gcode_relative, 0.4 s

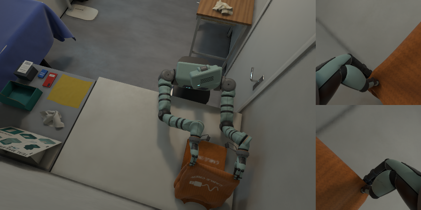R 778 -12 278, 74 -4 -67, 66 -9 74, 1, tips 9 27 104, 18 39 104, 3 42 107. L 811 222 277, 74 -4 -67, -66 9 -74, 1, tips 17 -27 105, 18 -42 105, 3 -39 106. Base. Camera 931 -185 1315, -42 -6 -91, -15 99 1

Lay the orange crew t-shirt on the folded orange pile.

T1 G91 G1 X-5.0 Y1.2 Z-3.6 A-0.3 B0.6 C0.1 S0.0
T2 G91 G1 X-5.4 Y1.4 Z-2.7 A0.1 B0.5 C0.0 S0.0
